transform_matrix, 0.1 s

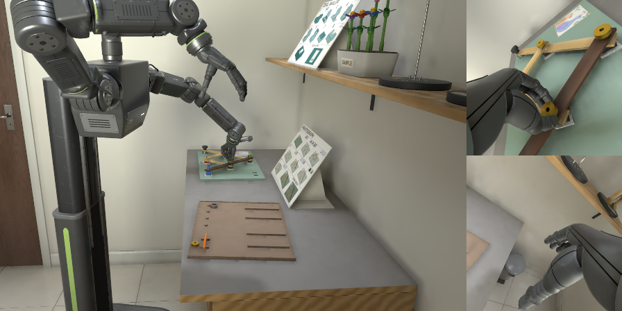R 454 -305 526, 0 0 -100, 100 0 0, 81, tips 13 -10 103, 18 89 104, 3 90 105, -11 90 102, -24 88 86. L 391 595 64, 0 0 -100, 48 -88 0, 19, tips 13 -23 105, 20 -54 105, 5 -54 105, -8 -34 55, -18 -33 49. Base. Camera 565 -1196 657, -8 95 -30, 99 10 3
right matrix: 0.000 1.000 -0.002 0.454 1.000 0.000 0.000 -0.305 0.000 -0.002 -1.000 0.526; gripper: 0.081; thumb: 0.013 -0.010 0.103; index: 0.018 0.089 0.104; middle: 0.003 0.090 0.105; ring: -0.011 0.090 0.102; little: -0.024 0.088 0.086
left matrix: 0.876 0.482 0.002 0.391 0.482 -0.876 0.001 0.595 0.003 0.000 -1.000 0.064; gripper: 0.019; thumb: 0.013 -0.023 0.105; index: 0.020 -0.054 0.105; middle: 0.005 -0.054 0.105; ring: -0.008 -0.034 0.055; little: -0.018 -0.033 0.049
base: 0.000 0.000 0.000

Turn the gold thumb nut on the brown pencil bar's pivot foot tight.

right matrix: 0.000 1.000 -0.003 0.454 1.000 0.000 0.000 -0.305 0.000 -0.003 -1.000 0.525
left matrix: 0.979 0.202 0.001 0.391 0.202 -0.979 0.001 0.595 0.001 0.000 -1.000 0.063; gripper: 0.003; thumb: 0.014 -0.039 0.100; index: 0.019 -0.048 0.103; middle: 0.005 -0.048 0.103; ring: -0.008 -0.034 0.052; little: -0.017 -0.033 0.047
